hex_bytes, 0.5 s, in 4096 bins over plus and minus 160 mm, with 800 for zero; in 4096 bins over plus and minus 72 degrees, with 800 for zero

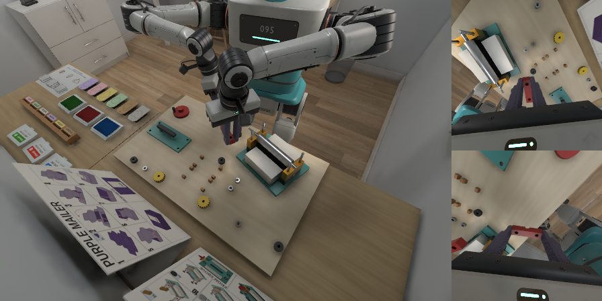R -34 554 609, 23 97 -3, 13 0 99, 79. L -9 497 408, -6 99 11, -92 -1 -39, 19. Base. Camera 681, -4 81 59, 100 5 0

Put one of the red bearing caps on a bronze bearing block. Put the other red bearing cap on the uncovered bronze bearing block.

2BD4536D9901797B63769B0E4FC75E891807BCCFFF800800800
